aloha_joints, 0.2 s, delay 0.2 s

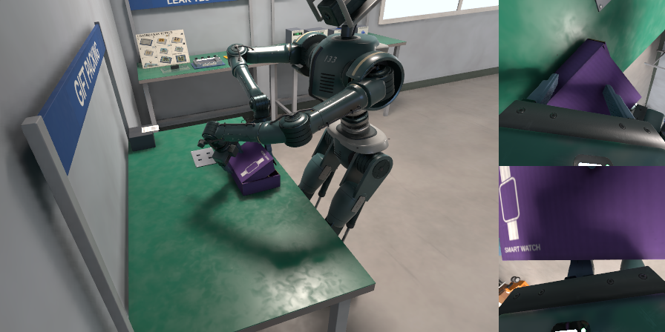R joints 93 24 -115 116 -96 49 92, 332 4 74, -5 31 -95, -1 -95 -31, 0. L joints 75 12 -91 59 112 -81 -7, 472 -10 72, -40 -36 -84, -64 -54 54, 85. Torso joints 409. Base. Camera 717 1051 718, -23 -82 -53, -95 31 -6
[1.310, 0.205, -1.582, 1.038, 1.959, -1.413, -0.115, 0.77, 1.619, 0.412, -2.011, 2.026, -1.676, 0.859, 1.612, 0.00, 0.409, 0.000, 0.000, 0.000]

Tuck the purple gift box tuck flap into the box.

[1.295, 0.197, -1.588, 1.028, 1.948, -1.401, -0.120, 0.77, 1.623, 0.412, -2.010, 2.027, -1.684, 0.860, 1.617, 0.00, 0.409, 0.000, 0.000, 0.000]
